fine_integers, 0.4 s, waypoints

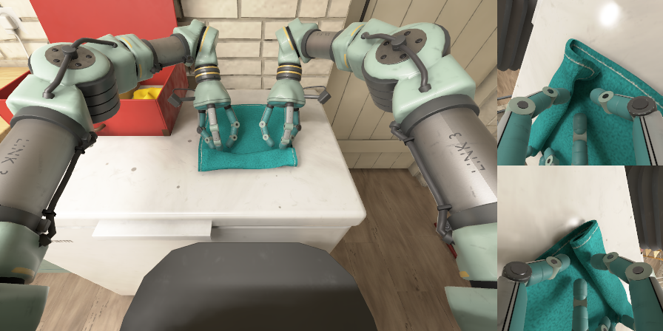R 511 -81 30, -61 10 -78, -42 80 42, 30, tips 0 -23 146, 20 12 147, -20 11 146. L 506 72 30, -60 -15 -79, 30 86 -40, 29, tips 0 23 147, 20 -11 147, -19 -12 147. Base. Head 0 48. Camera 106 0 397, 66 0 -75, 0 -100 0
51077,-8118,3021,7386,-24025,-3844,2957,0,-2265,14621,1981,1153,14672,-1973,1138,14642,50608,7250,2996,-5669,-24598,4014,2928,0,2267,14687,1962,-1125,14690,-1947,-1154,14668,0,0,0,5,8386

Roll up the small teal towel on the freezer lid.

52237,-8120,4045,7912,-25977,-3514,3669,0,-2608,14622,2321,1277,14673,-2313,1354,14643,51889,7167,4065,-6091,-26568,3453,3639,0,2609,14688,2281,-1335,14691,-2287,-1278,14668,4,-5,-2,6,8384
